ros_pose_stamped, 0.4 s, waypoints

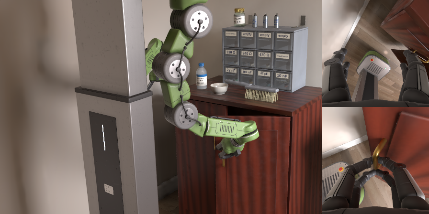R 382 -124 620, 37 67 -65, 87 -49 0, 0, tips 19 -4 145, 18 5 146, -18 6 146, -18 -4 145. L 442 289 797, 0 0 -100, 58 -82 0, 126, tips 18 74 147, 18 -74 147, -18 -74 147, -18 74 147. Camera -1045 -1058 1349, 71 64 -29, 66 -75 -5
right_pose: {position: {x: 0.3824, y: -0.1244, z: 0.6201}, orientation: {x: -0.783, y: -0.460, z: -0.362, w: 0.213}}
right_gripper: {position: 0.0000}
right_thumb: {thumb_x: 0.0190, thumb_y: -0.0043, thumb_z: 0.1454}
right_index: {index_x: 0.0184, index_y: 0.0051, index_z: 0.1455}
right_middle: {middle_x: -0.0184, middle_y: 0.0065, middle_z: 0.1458}
right_ring: {ring_x: -0.0184, ring_y: -0.0043, ring_z: 0.1450}
left_pose: {position: {x: 0.4420, y: 0.2892, z: 0.7972}, orientation: {x: -0.953, y: -0.303, z: -0.001, w: 0.001}}
left_gripper: {position: 0.1261}
left_thumb: {thumb_x: 0.0184, thumb_y: 0.0740, thumb_z: 0.1466}
left_index: {index_x: 0.0184, index_y: -0.0741, index_z: 0.1465}
left_middle: {middle_x: -0.0184, middle_y: -0.0741, middle_z: 0.1465}
left_ring: {ring_x: -0.0184, ring_y: 0.0741, ring_z: 0.1465}

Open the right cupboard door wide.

right_pose: {position: {x: 0.3201, y: -0.1947, z: 0.6195}, orientation: {x: -0.727, y: -0.552, z: -0.326, w: 0.248}}
right_thumb: {thumb_x: 0.0187, thumb_y: 0.0121, thumb_z: 0.1362}
right_index: {index_x: 0.0184, index_y: -0.0204, index_z: 0.1296}
right_middle: {middle_x: -0.0184, middle_y: -0.0210, middle_z: 0.1293}
right_ring: {ring_x: -0.0184, ring_y: 0.0203, ring_z: 0.1303}
left_pose: {position: {x: 0.4420, y: 0.2894, z: 0.7970}, orientation: {x: -0.953, y: -0.303, z: -0.001, w: 0.001}}
